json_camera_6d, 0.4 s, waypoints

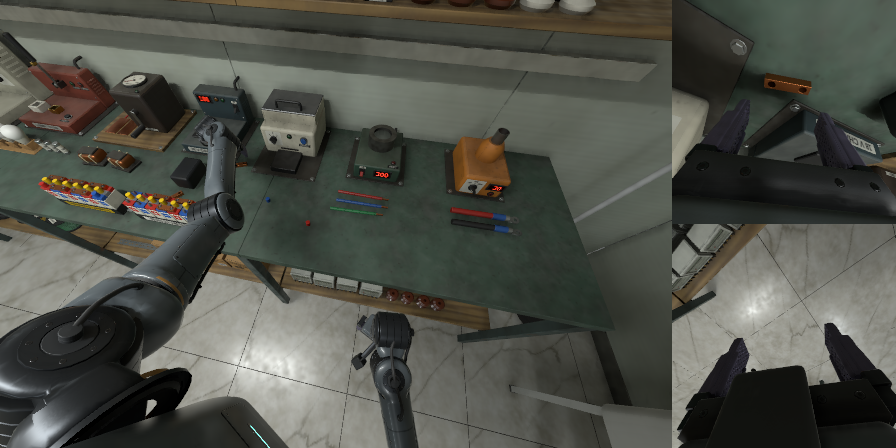R 116 331 655, 0 51 86, 80 52 -31, 94. L -414 -284 914, -9 5 99, -98 16 -9, 78. Base. Camera 1591, 0 -51 -86
{"right": {"position": [0.116, 0.331, 0.655], "rotation": [0.605, -0.687, 0.403, 0.796, 0.522, -0.306], "gripper": 0.094}, "left": {"position": [-0.414, -0.284, 0.914], "rotation": [0.167, 0.985, -0.038, -0.982, 0.163, -0.093], "gripper": 0.078}, "base": [0.000, 0.000, 0.000]}

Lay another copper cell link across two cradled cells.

{"right": {"position": [0.116, 0.334, 0.661], "rotation": [0.605, -0.687, 0.403, 0.796, 0.522, -0.306], "gripper": 0.094}, "left": {"position": [-0.415, -0.280, 0.920], "rotation": [0.167, 0.985, -0.039, -0.982, 0.163, -0.093], "gripper": 0.078}, "base": [0.000, 0.000, 0.000]}
